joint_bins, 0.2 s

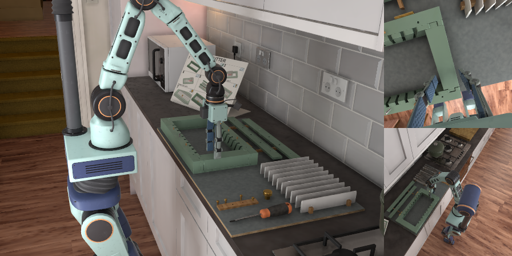R joints 3 16 -5 128 2 37 -9, 393 -48 85, 0 0 -100, 0 -100 0, 63. Torso joints 423. Base. Camera -135 -1335 712, 30 88 -36, 95 -32 1

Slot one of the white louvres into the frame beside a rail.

131 127 127 114 129 140 123 43 128 128 128 128
